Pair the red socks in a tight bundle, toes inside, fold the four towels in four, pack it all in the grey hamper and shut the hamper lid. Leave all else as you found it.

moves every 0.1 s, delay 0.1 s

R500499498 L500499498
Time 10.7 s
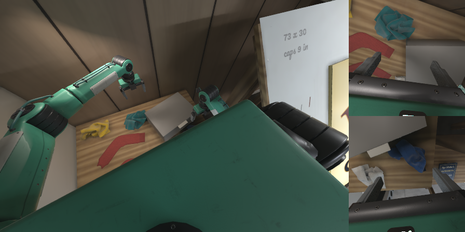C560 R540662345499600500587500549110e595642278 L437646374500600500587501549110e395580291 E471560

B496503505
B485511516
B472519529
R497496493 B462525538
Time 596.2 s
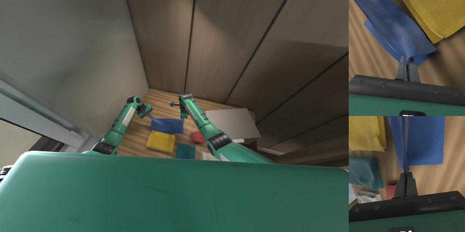C558 R515700365495596471504529596003e553633295 L457703370548587490422537450003e415640285 E503558

R501498499e500508501 Le501509502
Re501513501 L501498498e499513501
Re501515502 Le498514502
Re501517502 Le498517502
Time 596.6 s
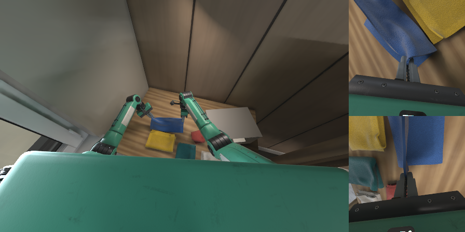C558 R515695365495596471504529596003e554633295 L457698370548587490422537450003e415639285 E503558

Re501518502 Le498518503
Re501518502 Le497517503
Re501516503 L500499499e498515503
Re501513503 Le499513503
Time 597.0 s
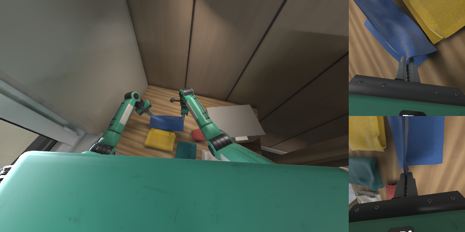C558 R515687365495596471504529596003e555633294 L457690370548587490422537450003e414639284 E503558

R500500499e500509503 Le500510503
Re499505503 L501500498
hold
L501499499
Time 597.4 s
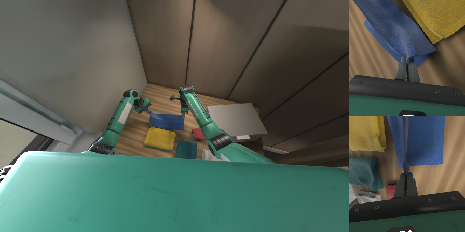C558 R515683365495596471504529596003e555633294 L457686370548587490422537450003e413639284 E503558

hold
L501499499
hold
hold
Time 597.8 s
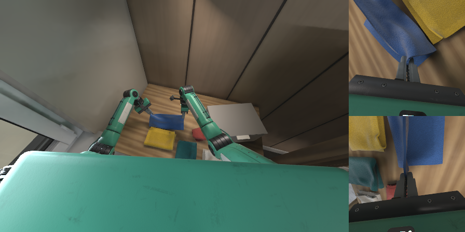C558 R515683365495596471504529596003e555634295 L457686370548587490422537450003e413639285 E503558

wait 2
R501505504 L501504504499500500500
R502511510501499500500 L501510509
R502515514501498500500 L501513512
R501514513501498500500 L500513510499499500500
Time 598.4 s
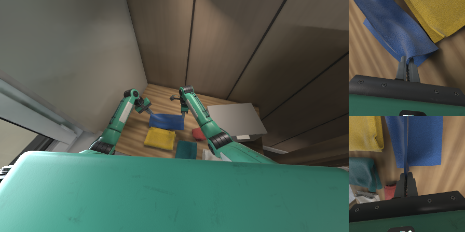C558 R515686367496596471503529596003e554632297 L457688373548587489422537450003e414639287 E503558

R500513510501498500500 L500511509
R501512508 L500511506
R501512507 L501510505
R501512506500500501500 L501510505
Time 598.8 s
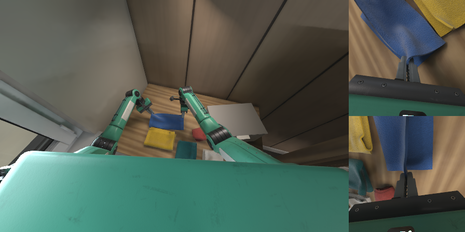C558 R515692372497596472501528596003e552628301 L457694376548587488422537449003e416637291 E503558

R501512505499499501500 L501511505
R501511505499499500500 L501511504
R501511504499500500500 L500510503
R501510502499500500500 L500510501
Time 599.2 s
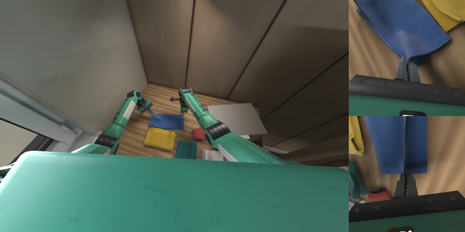C558 R515697375496595470500530595003e550624305 L457699379548587489422537449003e418636294 E503558

R501506500499500500500 L500506500
hold
hold
hold
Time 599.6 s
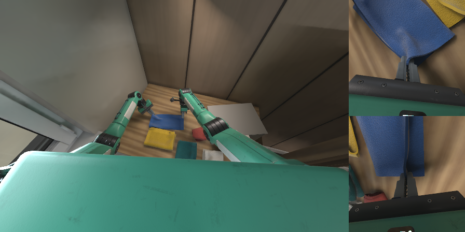C558 R515700376496595469500531595003e547620308 L457702379548587489422537449003e419635295 E503558

hold
hold
hold
L501498498
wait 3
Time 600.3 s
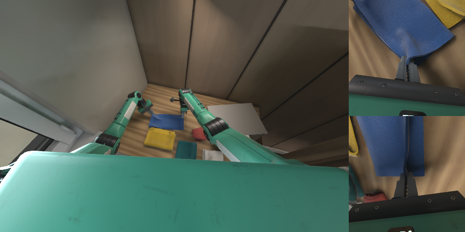C558 R515700376496595469500531595003e548620308 L457702379548587489422536449003e419635294 E503558

R502501501 L501501499
R503503503500500500510 L501502499500500500510
R502501500500500500508 L503501500
R502499495500500500509 L505499501500500500513
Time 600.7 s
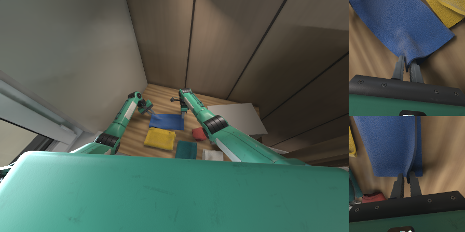C558 R516702377496595469500531595012e547618310 L457703379548587489422537449013e419635295 E503558

R502497492 L506497502
R501496493 L506494503
R501492497 L502489506
R501488500 L496485509
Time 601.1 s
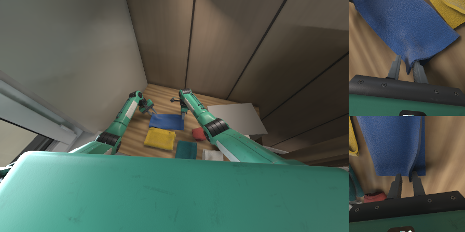C558 R516701375496595469500531595022e548621308 L459701381548587489422536449026e420635296 E503558

R501482503 L491480510
R501478504501500500500 L490477508501500501505
R503475503504500500500 L492478503504503504500
R506475501508500499500 L494482496507506507506
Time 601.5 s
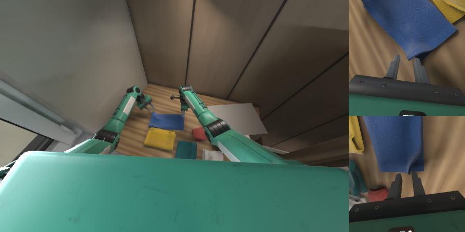C558 R516693377496595470500530595022e550622307 L456693384547588489422536450031e418632298 E503558

R510474499510500498500 L497484491510508509500
R513472498511500498500 L497485488511509510505
R516470497512499498500 L498488489510509510500
R519469496513499498500 L500491491509507509504
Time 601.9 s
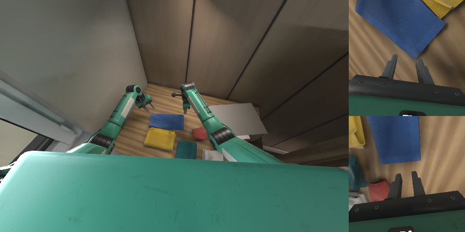C558 R520682377499599485501515599022e556629300 L454687382534594497412531464042e413634293 E503558

R524468494515498497500 L501492494506506508500
R529466493516498497500 L503493495504505508504
R534465491516498497500 L504494497503504508500
R535466491514498497500 L504496497503503508500
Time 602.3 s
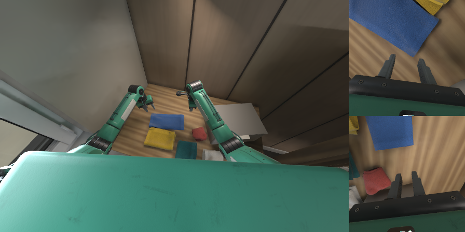C558 R530669375503600507499493600022e568636291 L454684380523597503406523474050e410635291 E503558

R524477493509499498500 L503497498502502505500
hold
hold
L499500499500500500500
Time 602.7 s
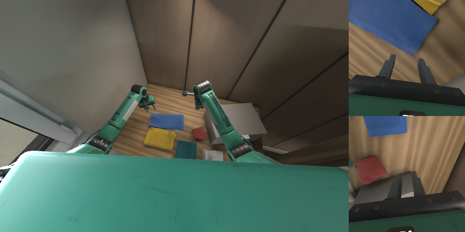C558 R538661373505598517497483598022e577638286 L455684380517598505404518477050e409635291 E503558

L500499499
Le505501500
hold
hold
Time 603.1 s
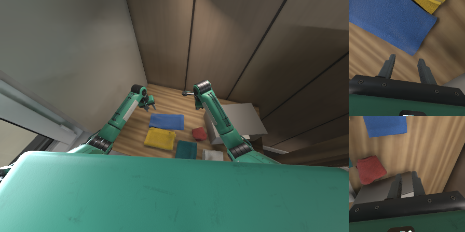C558 R538661373505598517497483598022e578638286 L455684379517598505404518477050e410635291 E503558

Re491503498 L500499499
Re479507494
R500499499e471508491
Re468507491
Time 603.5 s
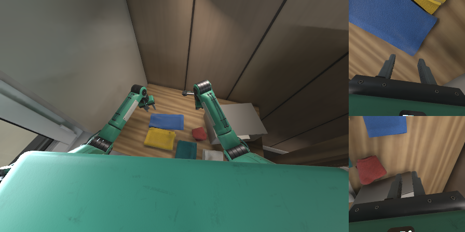C558 R538661373504598517497483599022e574639285 L455684379517598505404518477050e410635291 E503558

Re471505493
hold
hold
hold
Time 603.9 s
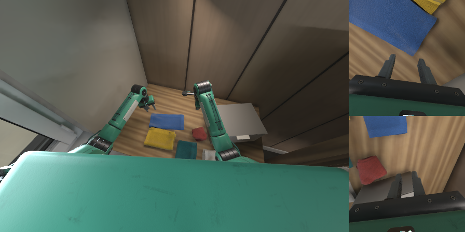C558 R538661373504598517497483599022e564642281 L455684379517598505404518477050e411635291 E503558

R518491494506501499500 L500504494499503502503
R535483489512502498500 L498510488499506503506
R542481486514503497500e527510473 L498512485498508504500
R539484487513503497500e523508474 L499512487498508504500
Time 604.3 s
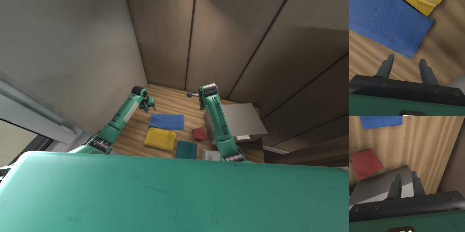C558 R547657371507596527499473596022e569644277 L454687376515599502403515482056e410636290 E503558

R533490490512503497500 L499512491499507504500
R529496492510503497500 L499514492499507503500
R524499492507503496500 L499515493500506501500
R521499492505503496500 L500515494501506501500
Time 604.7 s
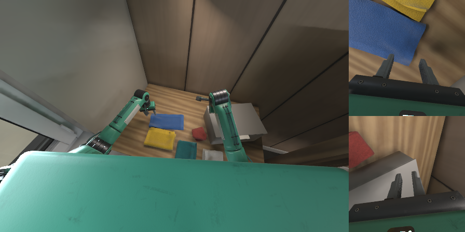C558 R560654367512590542501458591022e578647266 L454693373510600499401510492056e409636289 E503558

R519499492504503496500 L501515494501506501500
R519499493504503496500 L501514494501505500500
R519500493504503496500 L501514495500505500500
R519499493504504496506 L501512497500505501500
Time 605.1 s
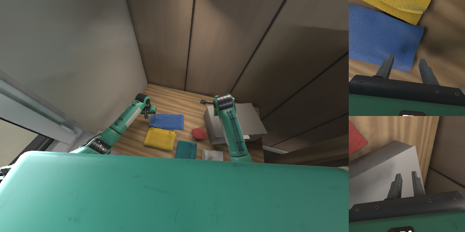C558 R568654365519586546502452588022e583648260 L454699371509600499400509500056e408637288 E503558

R520500492503504497500e506501488 L501510499
R521499491503503497507 L500510499501501500500
R522500490503503497500 L500509499
R522500491503503497506 L500508499
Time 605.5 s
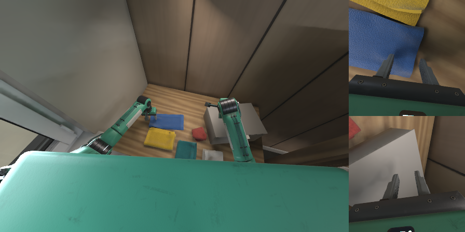C558 R576654362525583549504448585034e587648254 L454704371509600500400509504056e409637288 E503558

R523501491503503497500 L500507499
R522501491503503497500 L500506500
R514501493
R505499497501501499500 L499500499
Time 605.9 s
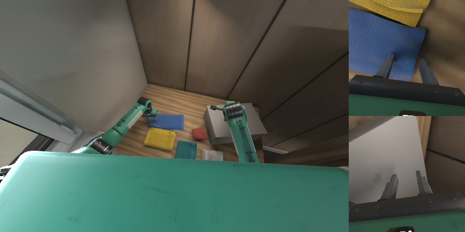C558 R585655358531580551506445583040e592648248 L454707371509600500400509504056e410637288 E503558

hold
hold
hold
hold
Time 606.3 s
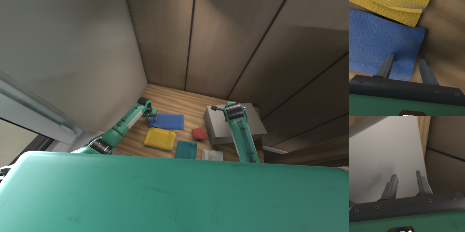C558 R586655358531580552506444583040e593648247 L454707371509600500400509504056e410637288 E503558

hold
R499500499
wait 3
L501501499
L502502499500500500494
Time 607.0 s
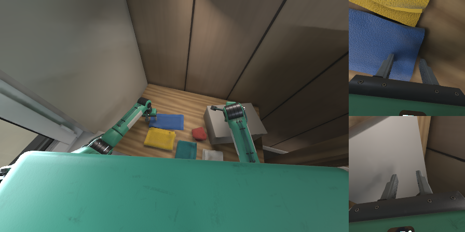C558 R586655358531580552506444583040e592648247 L454707371509600500400509504056e410637288 E503558

L503501499
L503500499500500500493
L503500499
L503500499500500500490
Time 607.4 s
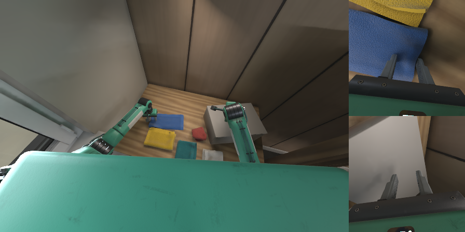C558 R586655358531580552506444583040e592648247 L455708371509600499400509504043e411637288 E503558

L503500499500500500490
L503500499500500500493
L503500499
L503500499500500500493
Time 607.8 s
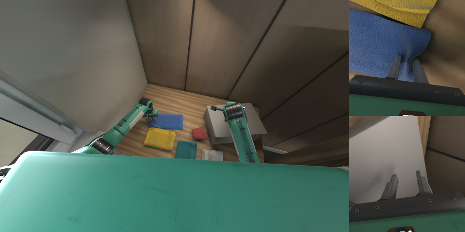C558 R586655358531580552506444583040e592648247 L456708371509600499400509504026e411637289 E503558

L503501498
L503501498500500500492
L504501498
L503502498500500500493
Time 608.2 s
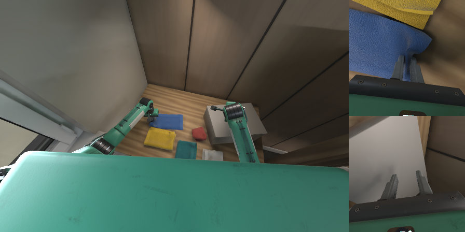C558 R586655358531580552506444583040e592648248 L458708371509600500400509504014e412637289 E503558

R500499499 L503502498500500500493
L502503498500500501495
L502502498500500500495
L501502498499500500495
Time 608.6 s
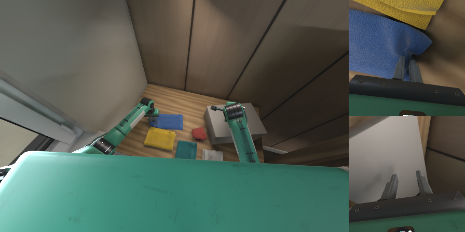C558 R586655359531580552506444583040e592648248 L459707371508600500400508505010e413637289 E503558

L501497498
L502492498
L503487498
L503485498e501501499
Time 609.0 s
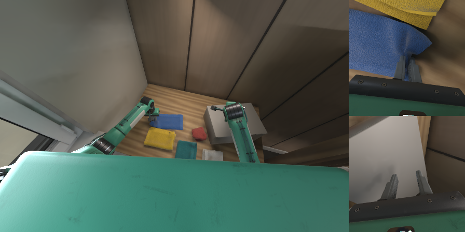C558 R586655358531580552506444583040e592648247 L459705371509600499400509505008e412637289 E503558

L504483498
L504485498
L502490499
L501496499
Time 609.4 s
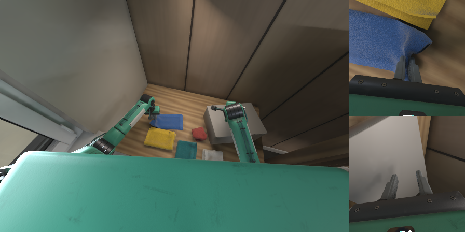C558 R586655358531580552506444583040e592648247 L461699370508600499400509504008e412637289 E503558

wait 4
L499499499
hold
hold
hold
L504491499501499501500
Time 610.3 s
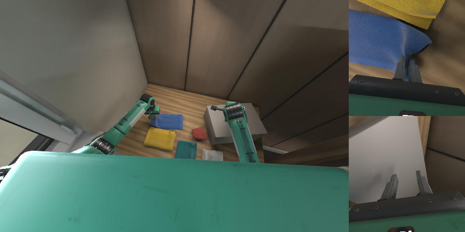C558 R586655358531580552506444583040e592648247 L461699370509600499400509504008e412637289 E503558

L508484498501499502500
L512481498500500504500
L514482498500500506500
L517483499501500509500
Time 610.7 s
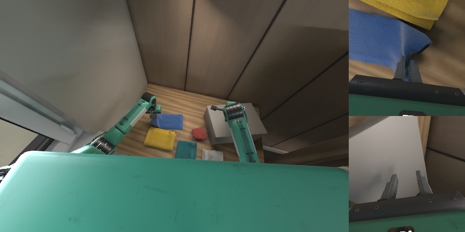C558 R586655358531580552506444583040e593648247 L464694370506600500400506504008e413637290 E503558

L520485498501500511500
L522487497500500512500
L522490497500500513500
L523493497501500513500
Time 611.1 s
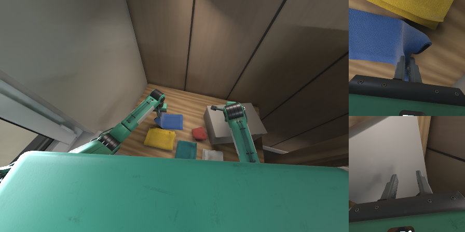C558 R586655358531580552506444583040e592648247 L472688370492600500400492504008e420635295 E503558

L523495497501500512500
L523497498501500512500
L523499497501500512500
L524503497501500511500
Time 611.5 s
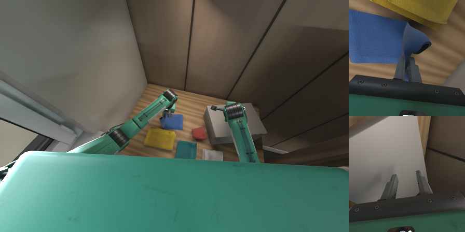C558 R586655358531580552506444583040e592648247 L481686369474597501403474504008e431633301 E503558

L523508497500500511500
L521510498501500511500
L519511498501500511500
L518512498501500509500
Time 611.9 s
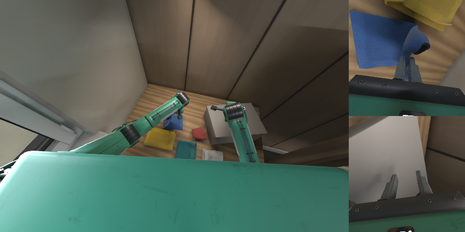C558 R586655358531580552506444583040e592648247 L491689368459591502409459504008e444630305 E503558

L517513498501500508500
L515515498501500508500
L513514498501500508500
L507509498
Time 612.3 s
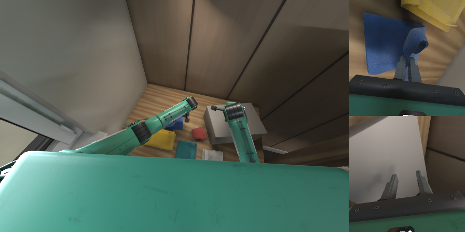C558 R586655358531580552506444583040e592648247 L498695368448585503415447503008e459626307 E503558

L502502499
L498499499500500500500
hold
L499499499
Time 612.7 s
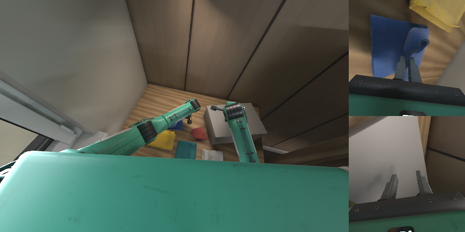C558 R585655358531580552506444583040e592648247 L500697368444583503417444503008e464624307 E503558

hold
hold
hold
Le499495505
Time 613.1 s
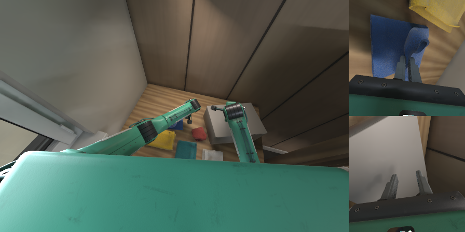C558 R585655358531580552506444583040e592648247 L500697368444583503417444503008e464624307 E503558

Le498493508
L502504499e504490507
L506510498e516490504
L508512498
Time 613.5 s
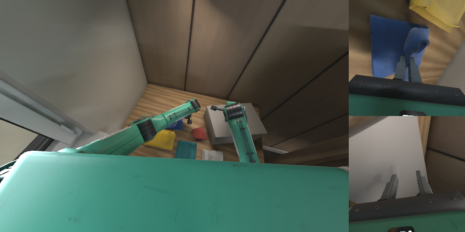C558 R586655358531580552506444583040e592648247 L501698368444583503417444503008e464622309 E503558

L507511498
L504507499
L501503499501500499510
hold
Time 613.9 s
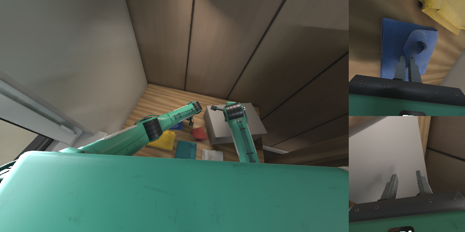C558 R585655358531580552506444583040e592648247 L503703368444583503417444503008e471619309 E503558

L497499498500500500517
L496498499
L495496499500500500512
L492495499
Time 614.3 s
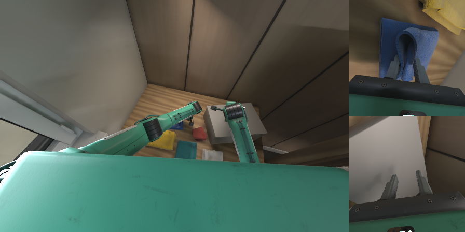C558 R585655358531580552506444583040e592648247 L503703368444583503417444503030e471619309 E503558

L490494499
L491495499
hold
hold
